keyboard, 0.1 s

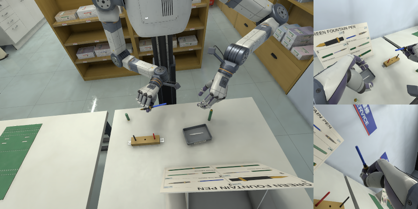R -123 561 431, -44 61 -66, -16 -78 -61, 0, tips 35 65 104, 20 42 63, 6 40 64, -10 38 59, -22 37 55. L 138 536 461, -54 83 12, 14 -5 99, 47, tips 15 -16 124, 24 -78 125, 6 -78 125, -10 -40 66, -21 -39 59. Base. Camera 755, -9 76 64, 99 11 0

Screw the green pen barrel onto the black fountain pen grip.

R> index 1 -1 0 L> d14 f13 w7 k3 e4 l7 x8 thumb 0 5 0 index 0 -6 0 middle 0 -5 0
